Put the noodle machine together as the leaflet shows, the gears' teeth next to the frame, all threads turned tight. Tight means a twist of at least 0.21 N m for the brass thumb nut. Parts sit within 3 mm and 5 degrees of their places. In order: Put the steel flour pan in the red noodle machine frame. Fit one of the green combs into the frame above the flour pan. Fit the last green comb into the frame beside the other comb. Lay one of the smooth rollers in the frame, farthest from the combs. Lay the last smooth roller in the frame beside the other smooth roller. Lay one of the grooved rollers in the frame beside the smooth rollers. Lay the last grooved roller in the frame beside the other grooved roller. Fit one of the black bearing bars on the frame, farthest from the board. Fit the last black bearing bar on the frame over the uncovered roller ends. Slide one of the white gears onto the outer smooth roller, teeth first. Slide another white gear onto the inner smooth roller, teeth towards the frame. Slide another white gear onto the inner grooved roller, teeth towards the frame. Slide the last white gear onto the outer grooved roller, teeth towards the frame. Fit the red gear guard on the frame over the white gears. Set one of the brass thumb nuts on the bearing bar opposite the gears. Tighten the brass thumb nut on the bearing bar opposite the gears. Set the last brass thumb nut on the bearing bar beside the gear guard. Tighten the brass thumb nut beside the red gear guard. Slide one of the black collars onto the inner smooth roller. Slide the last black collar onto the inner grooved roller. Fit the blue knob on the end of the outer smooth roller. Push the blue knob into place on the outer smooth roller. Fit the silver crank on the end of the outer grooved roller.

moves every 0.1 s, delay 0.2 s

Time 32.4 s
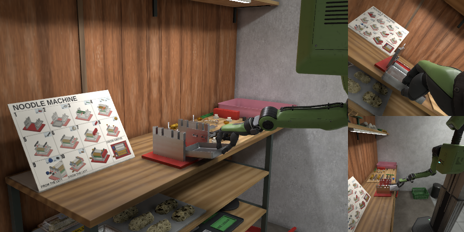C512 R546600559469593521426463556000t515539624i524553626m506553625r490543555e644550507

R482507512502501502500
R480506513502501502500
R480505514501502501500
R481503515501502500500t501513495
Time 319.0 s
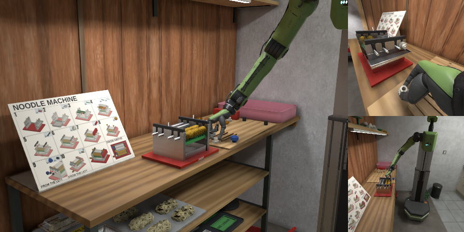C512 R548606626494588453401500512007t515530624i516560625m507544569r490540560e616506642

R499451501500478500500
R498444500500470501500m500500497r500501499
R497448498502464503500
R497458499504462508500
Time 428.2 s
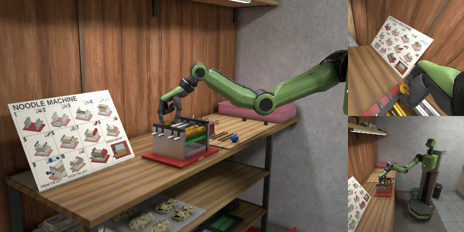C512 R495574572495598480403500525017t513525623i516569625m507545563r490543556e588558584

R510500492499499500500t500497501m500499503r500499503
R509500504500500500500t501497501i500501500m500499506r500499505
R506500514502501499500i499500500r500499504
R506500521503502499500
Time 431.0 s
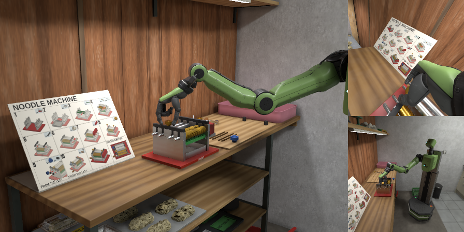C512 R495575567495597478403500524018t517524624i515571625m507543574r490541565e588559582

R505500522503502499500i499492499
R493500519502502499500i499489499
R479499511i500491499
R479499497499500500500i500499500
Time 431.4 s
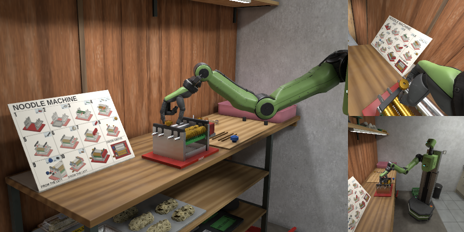C512 R498575572495598481403500525023t516523624i515578626m507543574r490541566e590562585

R488500485498499500500i500502500
R494500480498498501500
R496501479498498501500t507505500
R507501482498499501500t508509500
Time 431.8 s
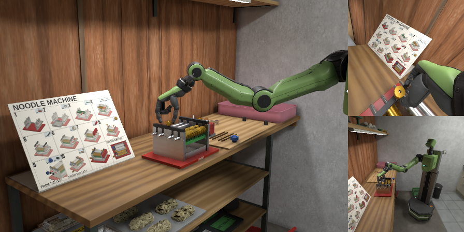C512 R492575575495598481404501527021t511520624i515569625m507543574r490541566e586554585

R521501490t505509499
R522501504t501502500
R512499514502501500500t499499500
R506500520503502499500
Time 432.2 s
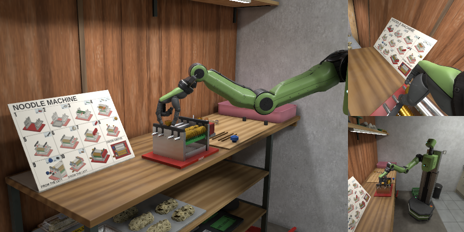C512 R495575567495597478403500524018t517524624i515570625m507543574r490541566e588559582

R505500523503503499500i500492499
R494500520t499499500i500490499
R479499511i500492499
R479499496500499500500i500499500
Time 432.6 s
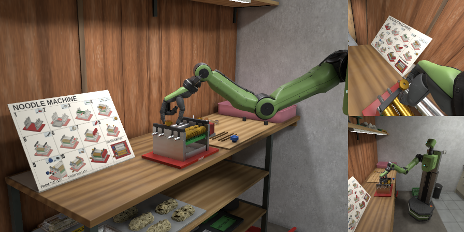C512 R499575574495598481404500526021t516523624i515575626m507543574r490541566e590562585

R488500487499499500500i500501500
R497500488498499500500i500502500
Rt507504500
Rt508506500
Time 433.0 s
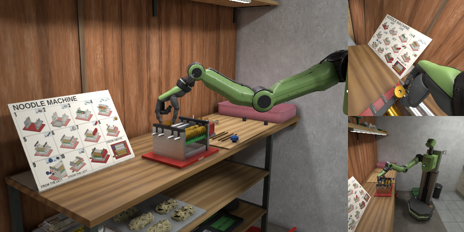C512 R492575574495598481403500526022t509519624i515569625m507543574r490541566e586555585

Rt509508500
Rt509510500
R497501497t508511499
R494501490499499501500t507512499
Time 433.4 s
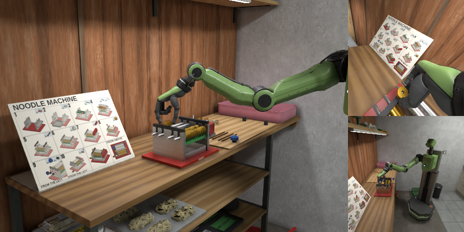C512 R492574573495598480403501526025t512516625i515570625m507543574r490541566e586555584

R496500485498499501500t506514498
R509500486498499501500t503514498
R523501492t499507499
R521500504500500500500t496497501
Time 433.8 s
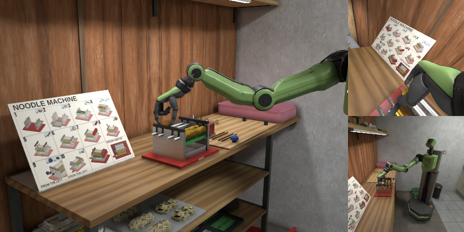C512 R491575569495598479403500524018t520524625i515570625m507543574r490541566e586554582

R511499515502502500500t495493501
R507500521503502499500i499496500
R505501523503502498500i499492500
R491500518502502499500i500489499
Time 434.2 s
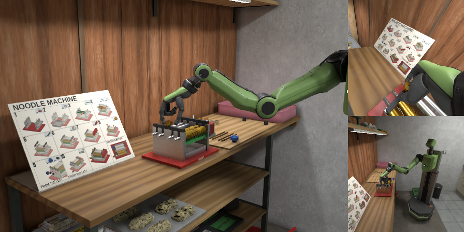C512 R498574569494598479403499525019t517526624i516577626m507543574r490541566e590562583

R478499509
R480500495499500500500i500499500
R489501485498499500500i500502500
R494500480498498501500
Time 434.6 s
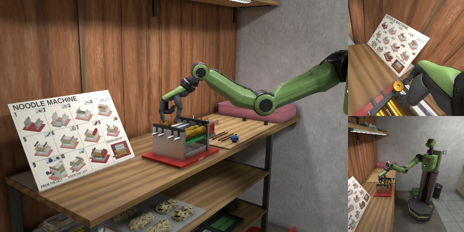C512 R495575576495598482404500527018t515523624i515568625m507543574r490541566e588558586

R496500479498498501500t507505500
R509501482498499501500t509508500
R521501491t506509499
R521501505500500500500t501502500
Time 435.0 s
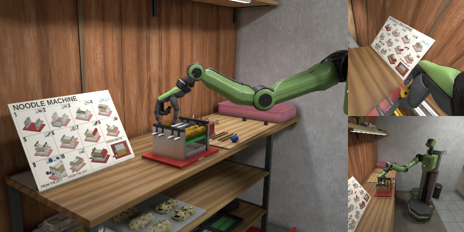C512 R492575569495598479403500524025t512517625i515570625m507543574r490541566e586554582

R511498515502501500500t499499500
R507500520503502499500t498498500
R505500523503503499500i499492499
R492500520i499490499
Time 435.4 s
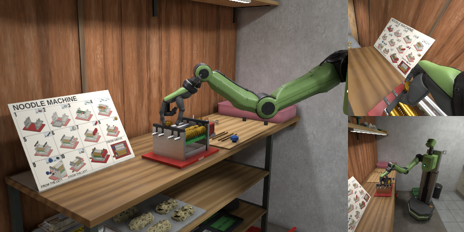C512 R498575569494598479403499524021t517524624i516577626m507543574r490541566e590562583

R478499510i500492499
R479500495499499500500i500499500
R489501484i500501500
R494500480498498501500
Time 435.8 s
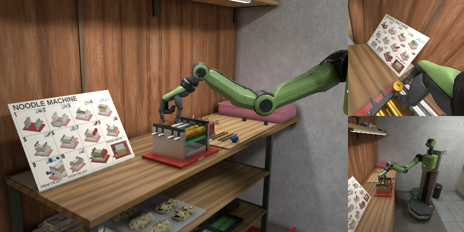C512 R495575577495598482404500527018t515523624i515569625m507543574r490541566e588558586

R496500479498498501500t507505500i500501500
R509501482498499501500t508509500
R522501491t506510499
R521501505500501500500t501502500
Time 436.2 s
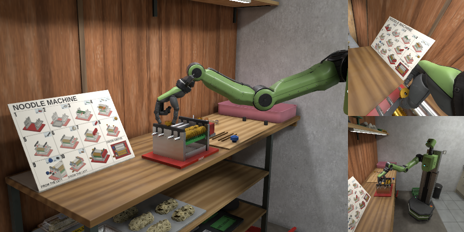C512 R492574569495598479403500524025t512517625i515570625m507543574r490541566e586554582

R511498515502502499500t499499500
R507500520503502499500
R505500523503502499500t498499500i499492499
R492500520502502499500t499499500i500490499
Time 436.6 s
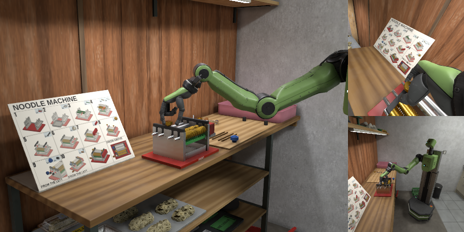C512 R498575568494597478403499525020t517525624i516576626m507543574r490541566e589561583

R478499510i500492499
R479500495499499500500i500499500
R489501484i500501500
R494500480497498501500
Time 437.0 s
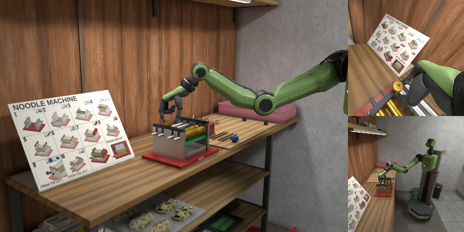C512 R496575576495598482404500527018t515523624i515570625m507543574r490541566e588557586

R497500479t507505500i500501500
R509501482498499501500t509509500
R522501491t506509500
R521501505500500500500t501502500
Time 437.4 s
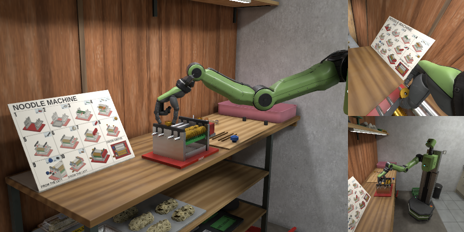C512 R492574569495598479403501525025t512517625i515570625m507543574r490541566e586554582

R511498515502501500500t498499500
R506500521503502499500i499497500
R504500523503503499500i499492499
R492500519i499489499
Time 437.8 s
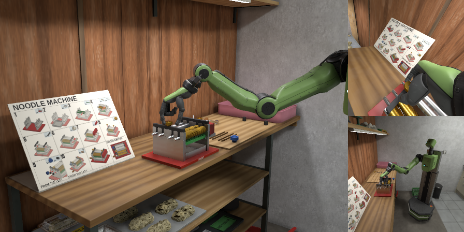C512 R498575569494598479403499524021t516524624i516578626m507543574r490541566e590562583

R479499510i500492499
R479500495499499500500i500499500
R489501486i500502500
R497500489
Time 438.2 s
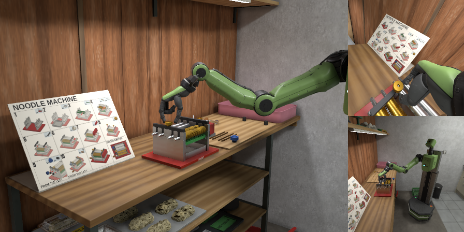C512 R495575576495598482404500527018t515523624i515568625m507543574r490541566e588558586

Rt507504500
R498501497t509506500
Rt510507500
Rt510509499
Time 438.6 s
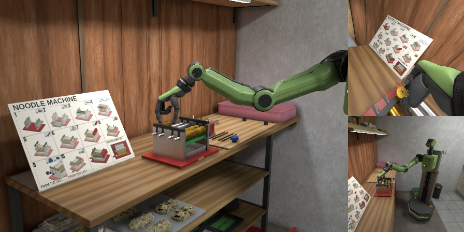C512 R492575573495598480403500526024t509518624i515570625m507543574r490541566e586555584

R497501496499500500500t509511499
R494501489498499501500t508512499
R498500484498499501500t506514498
R513500486498499501500t503514498
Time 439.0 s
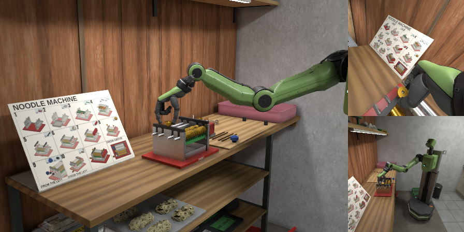C512 R492575572495598480403501525026t515516625i515570625m507543574r490541566e586555584

R524501494t498504499
R519500507501501500500t495496501
R509499517502502499500t495494501
R507500522503502498500t497495501
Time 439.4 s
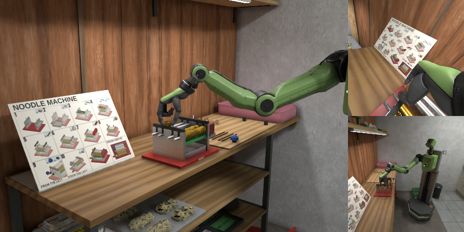C512 R496575567494597478403500524012t520530623i515570625m507543574r490541566e589560582

R503500522503502499500i500491499
R488500517i500490499
R477499506
R481500492499499500500i500500501
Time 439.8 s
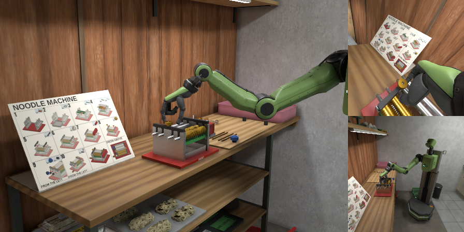C512 R499575575495598481404500526020t515524624i515573625m507543574r490541566e590562585

R491501483498499500500i500502500
R494500480497498501500
R498501479t508505500i500501500
R512501483498499501500t509509499
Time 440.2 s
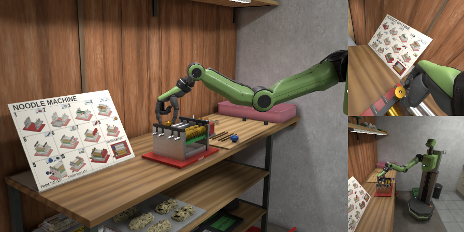C512 R492575574495598480403501526023t509518624i515570626m507543574r490541566e586555584

R523501494t504507499
R519500508501501500500t500501500
R510499517502502499500t498499501
R507501521503502499500i499495499
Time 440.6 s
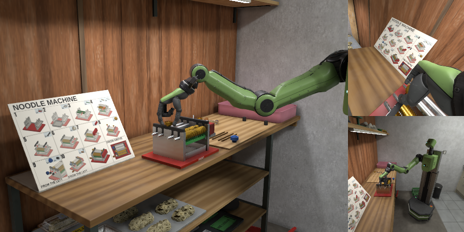C512 R496575567495597478403500524018t517524624i515571626m507543574r490541566e589560582

R502500522503502499500i499491499
R488500517i500489499
R477498507
R481500492499499500500i500500499
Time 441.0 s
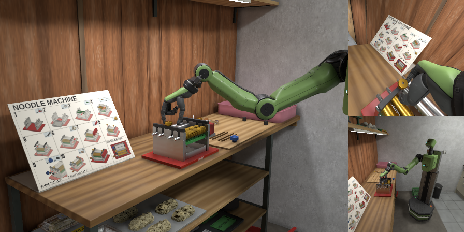C512 R499575574495598481404500526021t515523625i515573626m507543574r490541566e590562585

R491500483498499500500i500502500
R494500480497498501500t504503499
R498501480t508506499
R512501483498499501500t509509499
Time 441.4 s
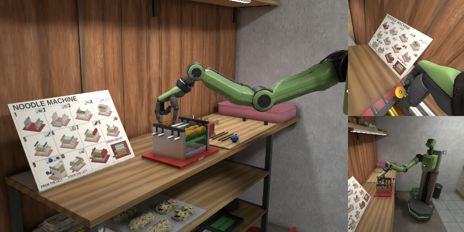C512 R492575574496598480403501526023t508518625i515570625m507543574r490541566e586554584

R523501494t506509499
R519500507501501500500t500501500
R510499516502502500500
R507500521503502499500
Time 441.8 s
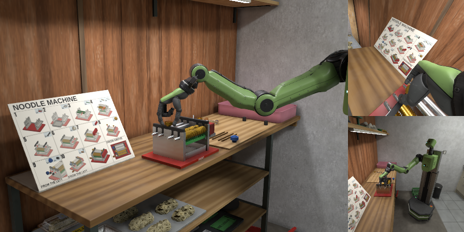C512 R496575567495597478403500524018t517524624i515571625m507543574r490541566e589560582

R503500523503502499500t499499501i499491499
R488500518502502499500i500489499
R477499507t499499500i500494499
R481500492499499500500i500500499
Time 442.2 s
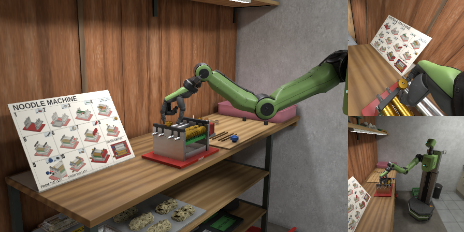C512 R499575574495598481404500526020t516523624i515574626m507543574r490541566e590562585

R491501483498498500500i500502500
R494500479497498501500
R498501479t508506500
R512501484498499501500t509509500
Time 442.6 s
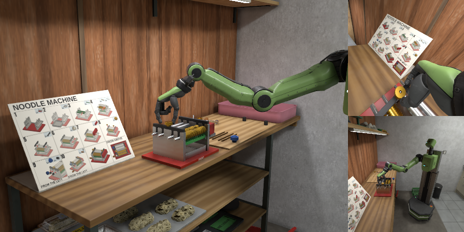C512 R492575574496598481403501526023t509518624i515570625m507543574r490541566e586554584

R523501494t504507499
R519500507501501500500t500501500
R510499516502502500500t498499500
R507500521503502499500
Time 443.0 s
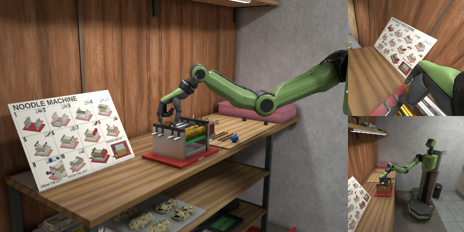C512 R495575567495597478403501524019t517523624i515571625m507543574r490541566e589560582

R503500523503502499500i499491499
R488500518502502499500i499489499
R477499507
R481500492499499500500i500499500
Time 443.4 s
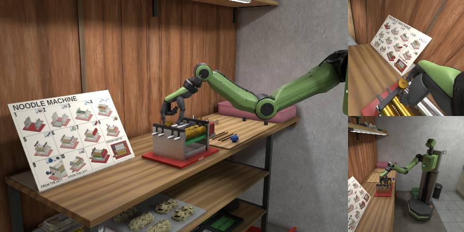C512 R499575574495598481404500526020t515523624i515574626m507543574r490541566e590562585

R492501486i500502500
R498500490499499501500
Rt507505500
Rt508506500
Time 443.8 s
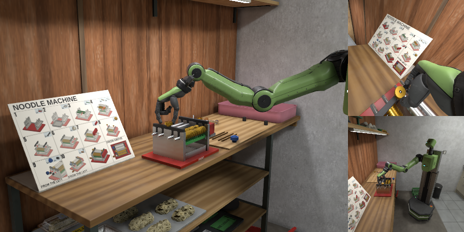C512 R492575574496598481403501526022t510520624i515569625m507543574r490541566e586555585

Rt509507500
Rt510509500
R496500493499500500500t510510499
R493500486498499501500t509512499
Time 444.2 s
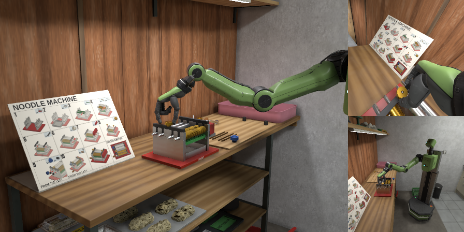C512 R492575573495598481403500525025t511517625i515571625m507543574r490541566e587555584

R501500483498499501500t507514498
R518501488t503512498
R524501499t498501500
R516499511501501500500t495495501
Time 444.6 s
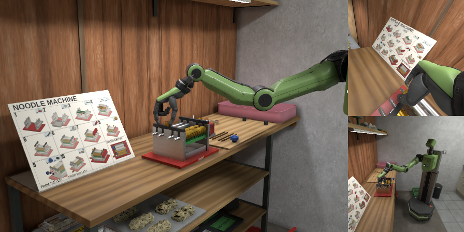C512 R491575569495598479403500524019t520523625i515571625m507543574r490541566e586554582

R508499518502502499500t495494501
R507500523503503499500i499495499
R499500524i499491499
R484499517i500489499
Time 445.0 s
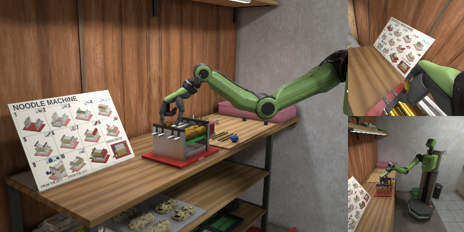C512 R498575569495598480403500525021t516525624i516578626m507543574r490541566e590562583

R477499503i500496500
R484501488499499500500i500501500
R492501481498498500500
R494500479497498501500
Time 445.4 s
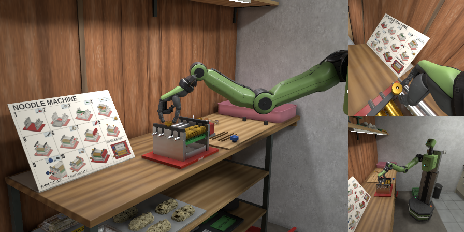C512 R494575576495598482404500527018t515523624i515569625m507543574r490541566e587556586

R502500480t509506500
R517501484498499501500t509510499
R523502497500500500500
R516499512501501500500t499500500
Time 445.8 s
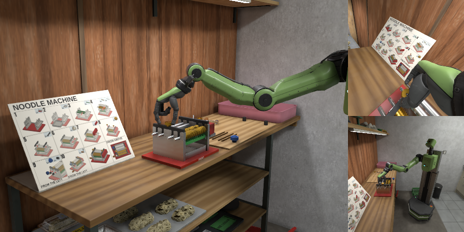C512 R492575568495598478403500524023t514519625i515571625m507543574r490541566e586555582

R508499519502502499500
R507500524503503499500
R499500524502502499500i498491499
R484499518502502499500i499488499
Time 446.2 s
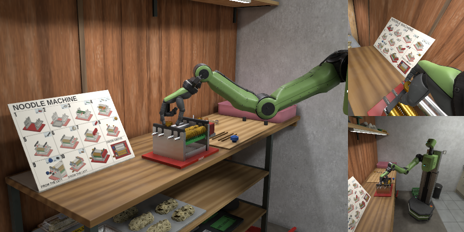C512 R498575569495598480403500525022t516524624i517578626m507543574r490541566e590562583

R477498503500500500500i500495500
R484501488499499500500i500501500
R493501481498498501500
R495500480497498501500
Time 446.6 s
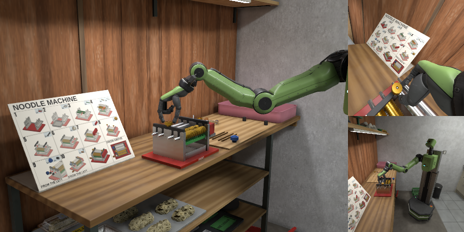C512 R495575577495598482404500527018t516523624i515569625m507543574r490541566e587556586

R500500488t507506500
R509500500500501500500t507509500
R513502509501501500500t504508499
Rt501503500
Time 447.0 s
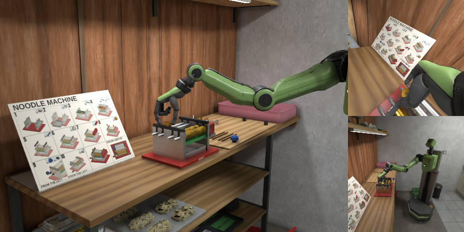C512 R492575569495598479403500525023t514519625i515571625m507543574r490541566e586554583

Rt499500500
Rt498498500
Rt498498500
hold
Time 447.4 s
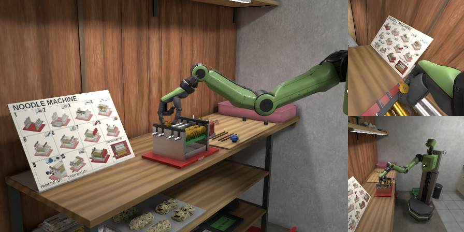C512 R495575572495598480403500526017t517525624i515571625m507543574r490541566e588559584

hold
hold
hold
hold
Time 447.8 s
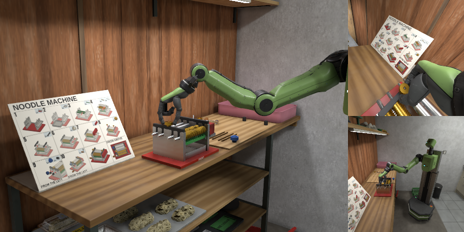C512 R495575572495598480403500526019t515523624i515571625m507543574r490541566e588559584

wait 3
Rt500505500i500496500
hold
Rt500505500i500495500
Rt500501500i500499500
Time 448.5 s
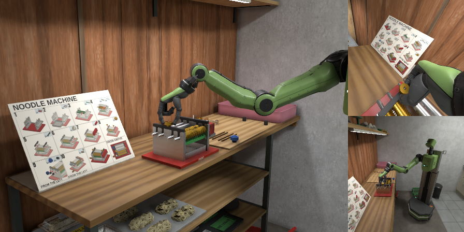C512 R495575572495598480403500526017t515524624i515570625m507543574r490541566e588559584

Rt501514496i502486496m500500499r500500498
Rt502527490i504473490m500500497r500500497
Rt504536484i506465484r500500497
Rm500500497r500500497
Rt504535484i507465484m500500497r500500497
